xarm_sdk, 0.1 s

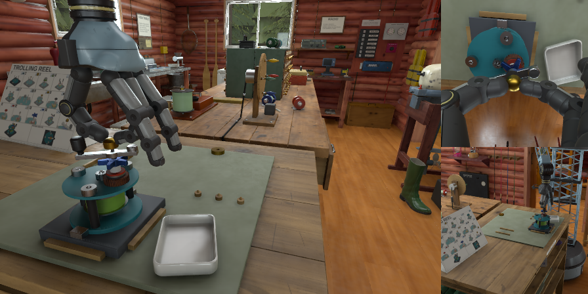R 816 22 1079, 0 -1 -100, -100 4 -1, 14, tips 0 -21 159, 30 96 176, 0 17 160, -30 96 176. Camera 551 377 1223, 21 -91 -35, -97 -23 1
arm.set_servo_cartesian([815.7, 22.4, 1078.6, -179.7, -0.5, -92.3])
arm.set_gripper_position(78)
arm.move_thumb(0.0, -20.6, 158.5)
arm.move_index(30.3, 96.4, 175.8)
arm.move_middle(0.0, 16.6, 160.3)
arm.move_ring(-30.3, 96.0, 175.6)

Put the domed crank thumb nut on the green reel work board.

arm.set_servo_cartesian([811.2, 15.3, 1086.4, -179.7, -0.5, -93.3])
arm.set_gripper_position(0)
arm.move_thumb(0.0, -10.6, 152.5)
arm.move_index(30.3, 95.5, 176.3)
arm.move_middle(0.0, 3.6, 153.3)
arm.move_ring(-30.3, 94.9, 176.2)
